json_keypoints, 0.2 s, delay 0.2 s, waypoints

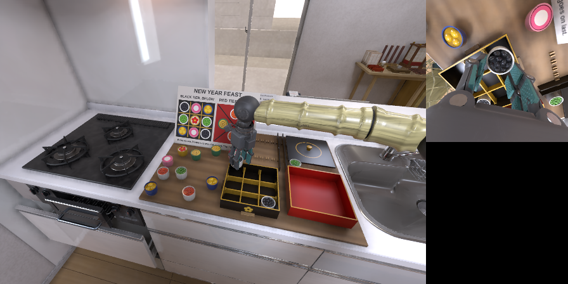R 706 -29 123, 0 1 -100, 63 -77 -1, 49. Base. Camera 136 9 652, 78 10 -61, 13 -99 0
{"arm": {"points": [706.5, -29.7, 242.6, 684.5, -2.3, 122.8, 728.2, -55.7, 122.4]}, "base": [0.0, 0.0, 0.000]}

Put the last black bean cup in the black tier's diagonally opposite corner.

{"arm": {"points": [706.9, -29.0, 237.9, 685.1, -3.3, 117.8, 728.1, -55.7, 117.9]}, "base": [0.1, 0.0, -0.001]}
